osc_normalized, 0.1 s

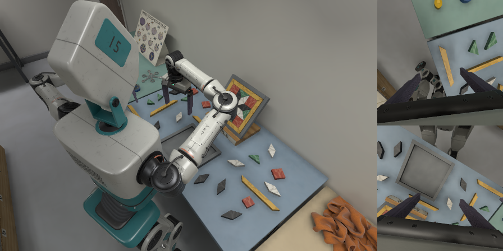R 439 25 199, 0 0 -100, 0 100 0, 128. L 376 372 82, -2 -26 -97, 88 -47 10, 128. Camera -171 -483 927, 54 40 -74, 57 -82 -2

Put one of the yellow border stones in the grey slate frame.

[0.000, 0.000, 0.000, 0.000, 0.000, 0.000, -1.00, 0.020, -0.052, -0.002, 0.030, 0.010, 0.019, -1.00]
